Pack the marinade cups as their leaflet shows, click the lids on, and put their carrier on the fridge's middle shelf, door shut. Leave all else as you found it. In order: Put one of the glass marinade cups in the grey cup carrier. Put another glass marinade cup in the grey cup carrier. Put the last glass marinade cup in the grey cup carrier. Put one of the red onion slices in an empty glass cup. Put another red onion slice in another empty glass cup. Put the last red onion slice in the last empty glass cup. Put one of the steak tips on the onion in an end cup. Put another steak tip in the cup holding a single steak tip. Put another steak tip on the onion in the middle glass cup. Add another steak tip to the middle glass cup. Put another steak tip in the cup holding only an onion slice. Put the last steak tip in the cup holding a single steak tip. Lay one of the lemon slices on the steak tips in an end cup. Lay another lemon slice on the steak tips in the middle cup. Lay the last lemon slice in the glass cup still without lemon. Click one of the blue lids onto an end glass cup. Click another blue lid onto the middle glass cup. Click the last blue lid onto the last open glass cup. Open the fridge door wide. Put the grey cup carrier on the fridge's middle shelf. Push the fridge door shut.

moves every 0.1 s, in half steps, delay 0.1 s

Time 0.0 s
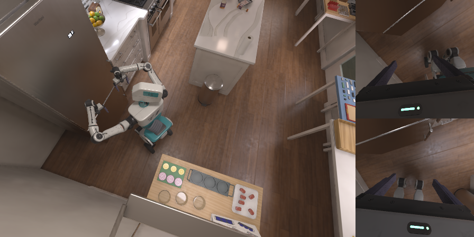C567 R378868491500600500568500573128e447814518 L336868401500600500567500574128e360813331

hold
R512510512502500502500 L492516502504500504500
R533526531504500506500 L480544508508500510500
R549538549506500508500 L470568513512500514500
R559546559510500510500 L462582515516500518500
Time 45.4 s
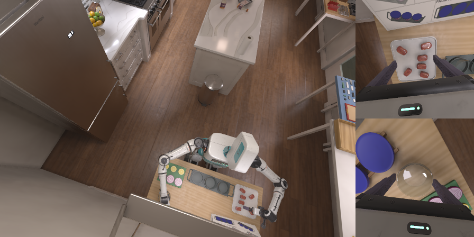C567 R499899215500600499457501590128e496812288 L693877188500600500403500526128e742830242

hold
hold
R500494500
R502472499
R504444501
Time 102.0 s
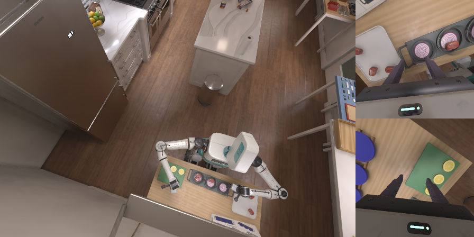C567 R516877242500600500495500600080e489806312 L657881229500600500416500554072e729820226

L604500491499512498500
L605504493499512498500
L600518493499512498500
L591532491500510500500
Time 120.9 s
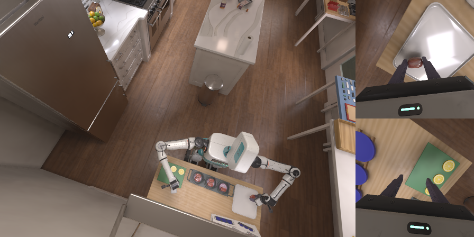C567 R516877242499600500495500600080e489806312 L715900209500600500411500455053e757806266

L460432514500514500500
L438446523500520500500
L419470531502526499500
L408488534502530499500
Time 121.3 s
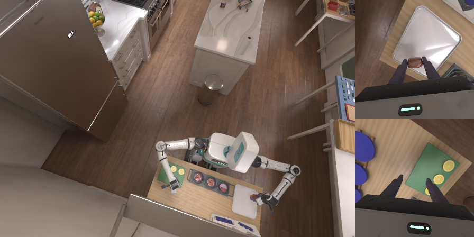C567 R516877242499600500495500600080e489806312 L707885212500600499407500464053e757806267

L404498535500532500500
L404500535501534502500
L403500538502534501500
L402500536500532500500e450532413
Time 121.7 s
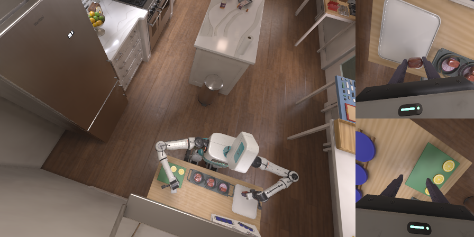C567 R516877242499600500495500600080e489806312 L686883220500600499401500487053e752811254

L402500534500532500500
L402500536501532502500
L402500536501532502500
L406500535501532502500
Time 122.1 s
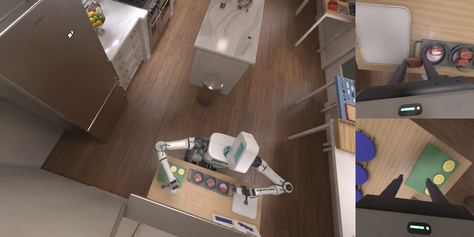C567 R516877242499600500495500600080e489806312 L664883228501600499401501512053e739819234

L419500531502528501500
L439500525502520499500
L464500513500510500500
L489500503499504502500
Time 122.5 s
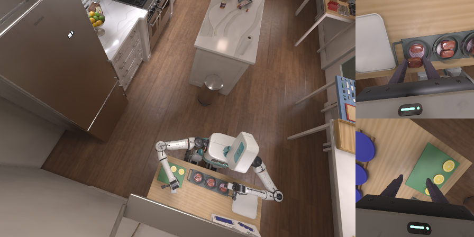C567 R516877242499600500495500600080e489806312 L648884234501600500405501531053e719825220

hold
L500498500501500502500
hold
L500500500
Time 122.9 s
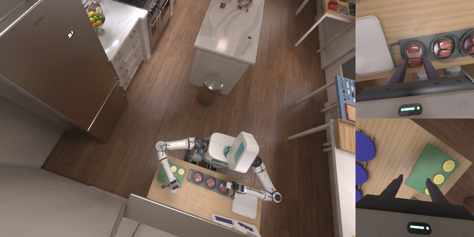C567 R516877242499600500495500600080e489806312 L645883235500600500406500534053e718825219

hold
hold
L500518500
L502538501501500498500
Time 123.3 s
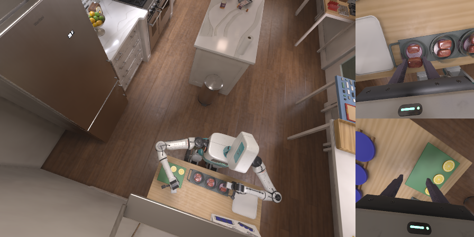C567 R516877242499600500495500600080e489806312 L645883235500600500406500534053e718825220

L502548501
L501550502
L500546500
L500540500e502510506
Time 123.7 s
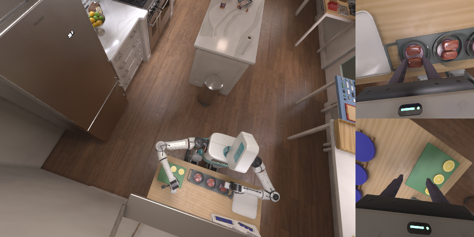C567 R516877242499600500495500600080e489806312 L646893235501600500406501534053e719830221

L500532500
L500524500499500502509
L500514500
L500504500500500500500
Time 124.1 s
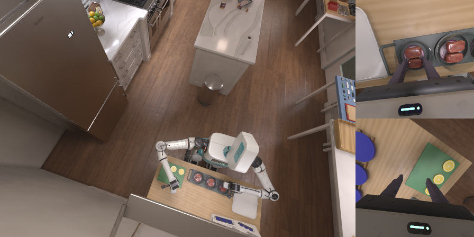C567 R516877242499600500495500600080e489806312 L646901235500600500406500534053e719832222

L500500500
hold
hold
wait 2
R516506518500500500496 L500474500
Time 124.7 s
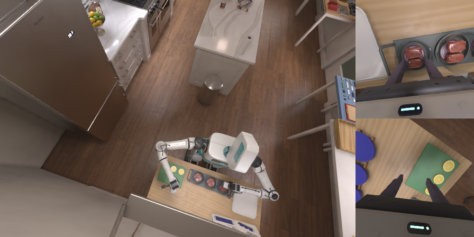C567 R516877242499600500495500600080e489806312 L646901235500600500406500534062e719833223

R534512538 L500446500
R545518553 L502430499
R555520563 L505426496
R558522566 L516428483
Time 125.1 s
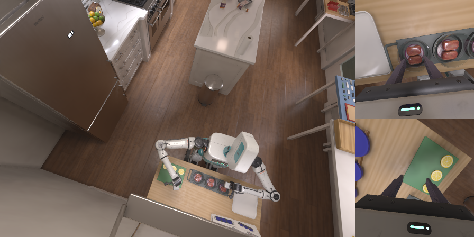C567 R523880249499600499495501600076e489807316 L646891235500600500406500534062e719829221

R557524564501498498500 L532436469
R554536561 L550458451
R548544554e499506509 L563480439502498499500
R536546541 L569494431
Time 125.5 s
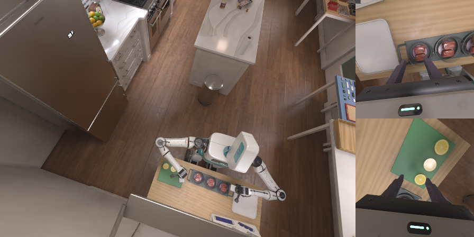C567 R535886263500600499495501600076e489809322 L652878229500600500406500534062e727821224

R525540526 L569500431500498500500
R513524515 L569500431498496499500
L571500430
L571500430
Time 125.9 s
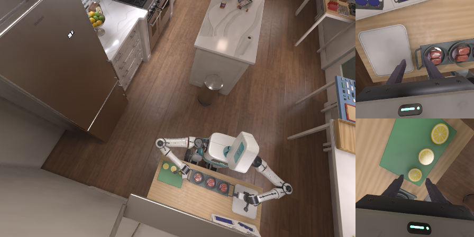C567 R541894270500600500494500600076e489811322 L668877214500600501405500532062e739817235

L571500430500498500500
L571500430
L569500431498498499500
L559500440498498499500
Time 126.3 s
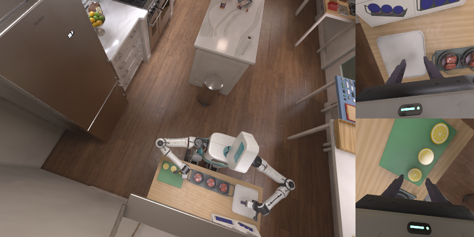C567 R541894270500600500495500600076e489811322 L683877198499600501405499531062e745815241

L545500455
L524500476499498498500
hold
hold
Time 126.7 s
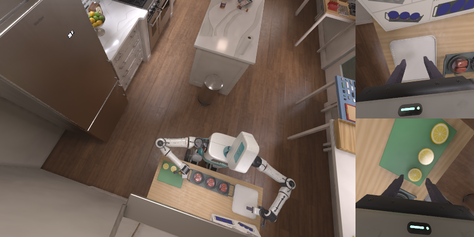C567 R541894270500600500495500600076e489811322 L693877189500600501404499529062e745815242

L500500500
R500506500
R498528501
R496552499
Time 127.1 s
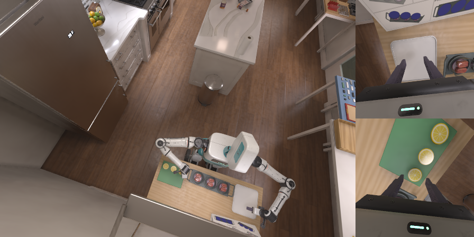C567 R541894270500600500495500600076e489811322 L693877188500600500404500529062e745815242

R498556501
R500548500
R500526500
R500508500
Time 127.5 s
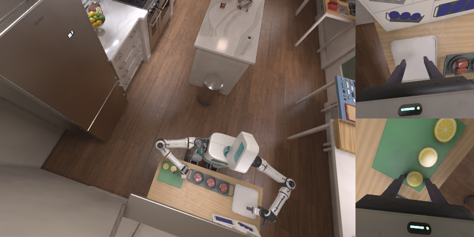C567 R540905270500600500494500600076e489814319 L693877188500600500404500529062e745815242

hold
R500500500500500500478
hold
hold
hold
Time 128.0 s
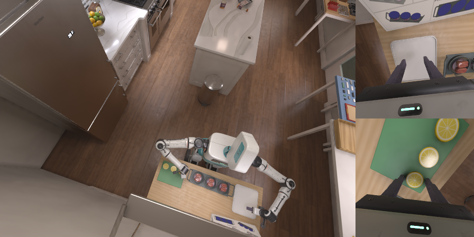C567 R540906270500600500495500600076e489814319 L693877188500600500404500529062e745815242

hold
hold
R500494500
R502472499
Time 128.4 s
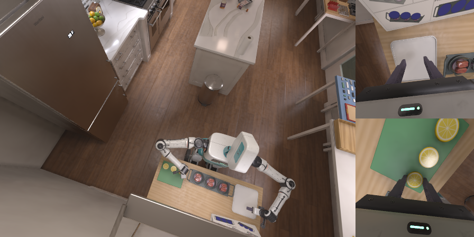C567 R540906270500600500495500600056e489814319 L693877188500600500404500529062e745815242

R506446498
R515430493
R530428489e500478471
R553440482e503480434
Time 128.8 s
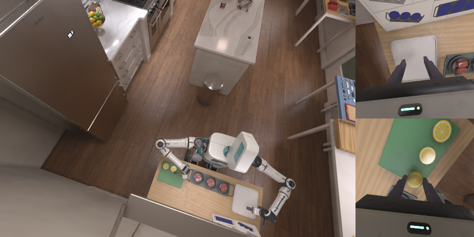C567 R543894269500600500495500600056e489812320 L693877189500600500404500529062e745815242

R572458474e512484400
R585478470e523492378
R592490466e538494371
R596498466e553500371
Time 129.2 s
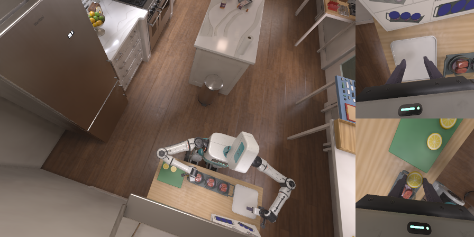C567 R556886264499600500495500600056e491808300 L693877188500600500404500529062e745814242

R598500464e562502381
R598500466e571504391
R596500466e577504403
R596500465499500498500
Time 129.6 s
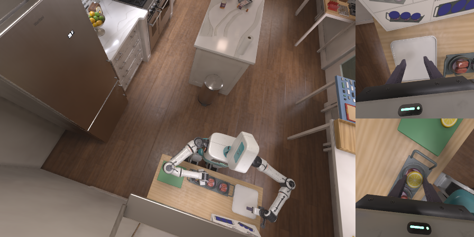C567 R580886255499600500495500600056e505808273 L693877188500600500404500529062e745815242

R596500465
R596500466
R598500466
R596500465
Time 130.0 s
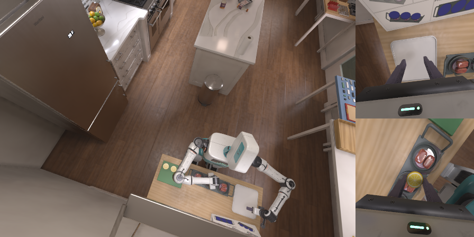C567 R602886248499600501495499600056e525810255 L693877188500600500404500529062e745815242

R596500465
R596498465
R596498465
R596500465
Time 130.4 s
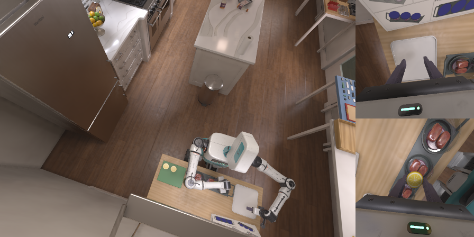C567 R623886240499600501495499600056e546811246 L693877188500600500404500529062e745815242

R594502465
R581500469
R559500476
R531500484
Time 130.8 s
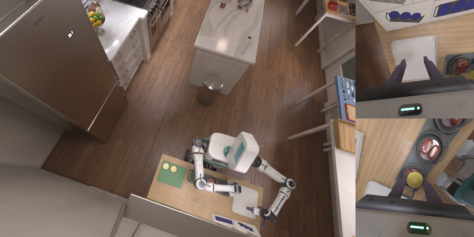C567 R642886234499600501495499600056e566812244 L694877188500600500404500529062e745815242

R508500493
hold
hold
R499500498
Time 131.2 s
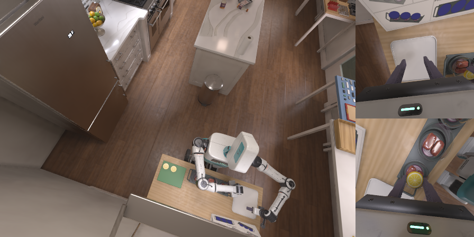C567 R645886233500600500495500600056e570812244 L693877188500600500404500529062e745815242

hold
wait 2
R499516498
R499534496
R499540498
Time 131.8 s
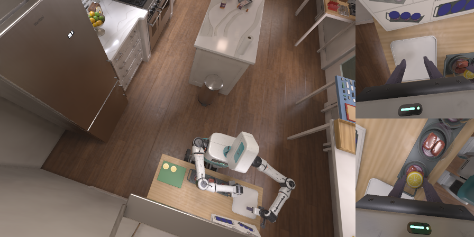C567 R644887232500600500495500600056e570813244 L693877189500600500404500529062e745815242

R500536500
R500530500
R500522500500500500512
R500512500
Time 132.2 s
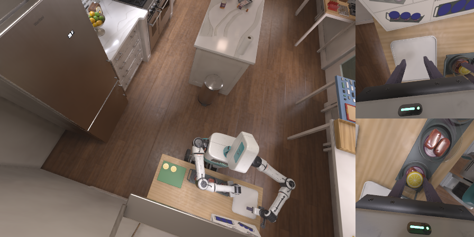C567 R644895232500600500495500600056e571817244 L693877189500600500404500529062e745815242

hold
hold
hold
hold
R500470500
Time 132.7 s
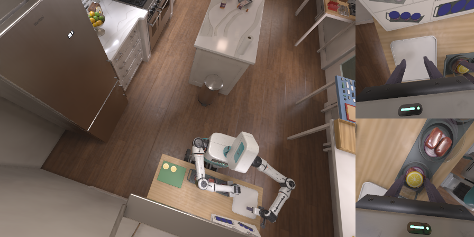C567 R644897232500600500495500600068e571818244 L693877188500600500404500529062e745815242

R496438501500500500508
R475428508
R451438517500500500500
R424462525
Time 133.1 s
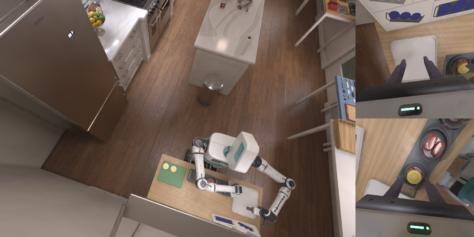C567 R642886233500600500495500600068e568812244 L694877188500600500404500529062e745815242

R406486535
R397498538
R395502538
R395502538
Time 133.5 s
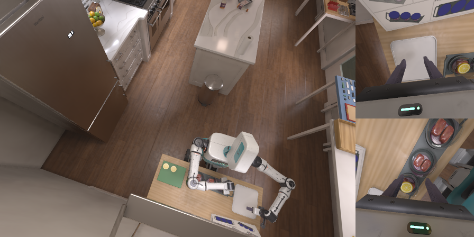C567 R626881239501600499495501600076e548809246 L693877188500600501404500529062e745815242

R393502539
R393502539
R393502539
R395502538
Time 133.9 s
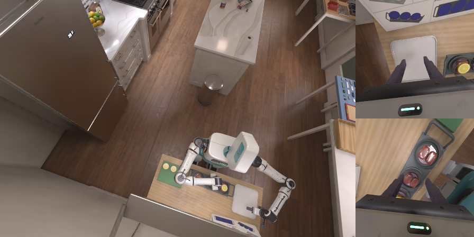C567 R600881248501600499495501600076e525808255 L693877188500600501404500529062e745815242

R395502538
R395502538e409494601
R395502538e419492612 Le502490501
R395502538e427496625
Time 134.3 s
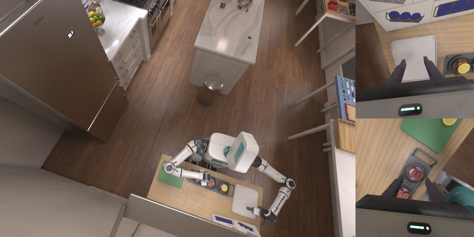C567 R577881256501600499495501600076e504808275 L693877188500600501404500529062e745815242

R395502538e440500633
R395502538e452504644
R395500538501500502500e471500647
R395502540
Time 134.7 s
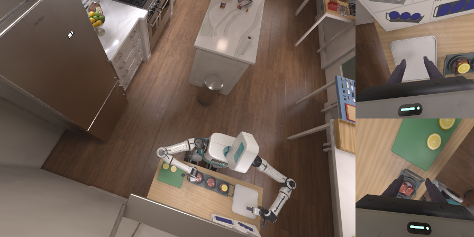C567 R554881264501600499495501600076e490808305 L693877188500600500404500529062e745813242

R397506538
R400524535
R409542532
R432554525
